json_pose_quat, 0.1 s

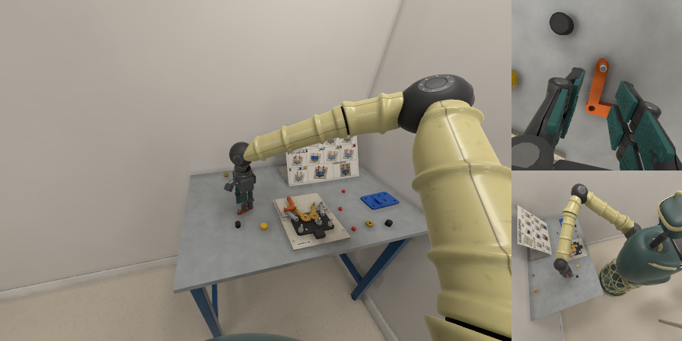R 657 71 55, 0 0 -100, 85 53 0, 38. Base. Camera 139 4 576, 82 3 -57, 4 -100 0
{"arm": {"position": [0.657, 0.071, 0.055], "rotation": [0.000, -0.484, -0.875, 0.001], "gripper": 0.038}, "base": [0.000, 0.000, 0.000]}

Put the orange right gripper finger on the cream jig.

{"arm": {"position": [0.656, 0.074, 0.054], "rotation": [0.001, -0.469, -0.883, -0.002]}}
